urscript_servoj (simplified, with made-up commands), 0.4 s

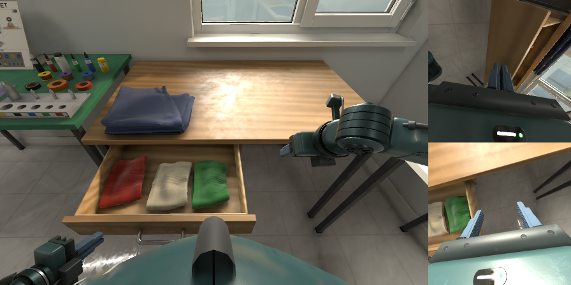R joints 68 63 -73 135 51 -84 -110, 428 -224 864, 52 0 -85, 0 -100 0, 73. L joints 31 92 -107 134 119 43 -139, 265 302 712, 76 -25 -60, 62 -1 79, 4. Torso joints 299. Base. Head 0 46. Camera 110 0 1228, 70 0 -72, 0 -100 0
right: servoj([1.1842, 1.1060, -1.2764, 2.3528, 0.8976, -1.4613, -1.9207])
right: rq_move(86)
left: servoj([0.5365, 1.6102, -1.8665, 2.3442, 2.0735, 0.7425, -2.4203])
left: rq_move(246)
set_torso([0.299])
set_base([0.000, 0.000, 0.0000])
set_head([-0.0015, 0.7985])

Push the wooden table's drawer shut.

right: servoj([1.1601, 1.3226, -1.2416, 2.3488, 0.9757, -1.3106, -2.0752])
left: servoj([0.5319, 1.5342, -1.8607, 2.2861, 2.0998, 0.7603, -2.4305])
left: rq_move(239)
